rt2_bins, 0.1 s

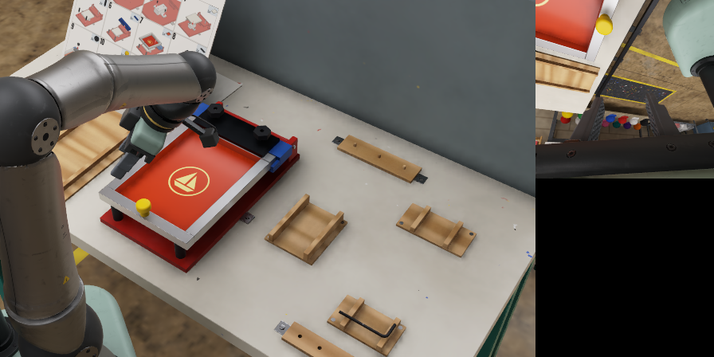R 212 279 239, -51 27 -82, -47 -88 0, 50. Base. Camera 78 -660 1121, 27 65 -71, 92 -39 0

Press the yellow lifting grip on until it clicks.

1 128 128 128 128 128 128 140 128 128 128
